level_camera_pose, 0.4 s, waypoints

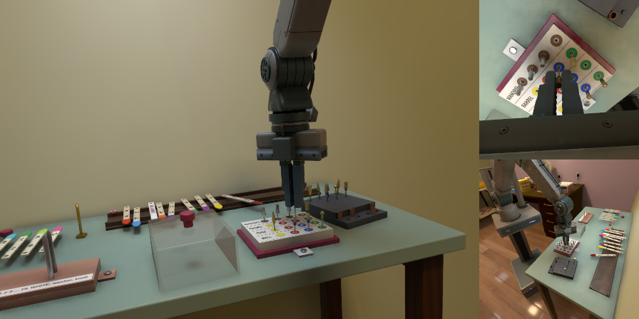R 82 170 582, 0 100 0, 88 0 -48, 6. Camera 232, -1 16 99, 100 8 0
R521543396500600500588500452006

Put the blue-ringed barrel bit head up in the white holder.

R521546396500600500588500452000
